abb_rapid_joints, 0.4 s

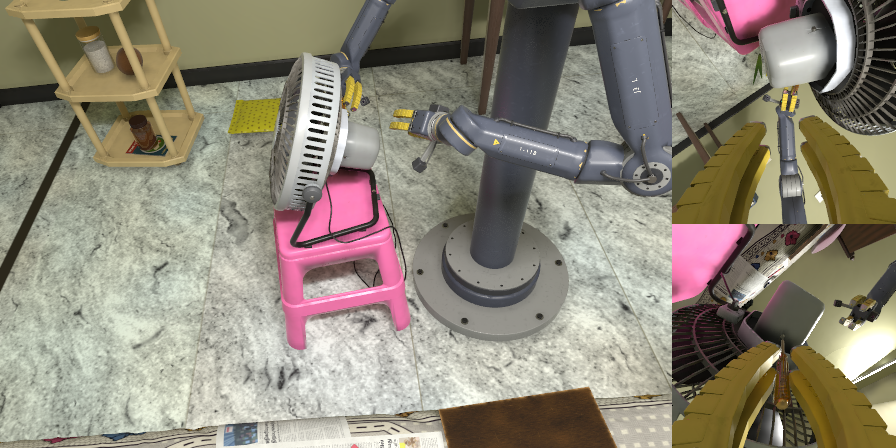R joints 34 32 -89 46 -28 90 53, 456 -164 665, 1 100 -1, -71 1 70, 10. L joints -26 21 -13 128 72 -58 -74, 311 79 785, 44 -77 -47, 82 13 55, 35. Camera 423 1111 1589, 6 -67 -74, -100 2 -10
T_ROB_R: MoveAbsJ [34.1,32.4,-89.0,45.8,-27.8,90.4,52.7], vmax, fine, tool0;
T_ROB_R: g_MoveTo 10.1;
T_ROB_L: MoveAbsJ [-25.7,21.4,-13.5,127.9,72.5,-58.3,-74.5], vmax, fine, tool0;
T_ROB_L: g_MoveTo 34.7;

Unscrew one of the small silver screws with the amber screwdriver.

T_ROB_R: MoveAbsJ [34.4,32.6,-89.1,45.6,-28.1,90.9,52.7], vmax, fine, tool0;
T_ROB_R: g_MoveTo 0.5;
T_ROB_L: g_MoveTo 33.9;
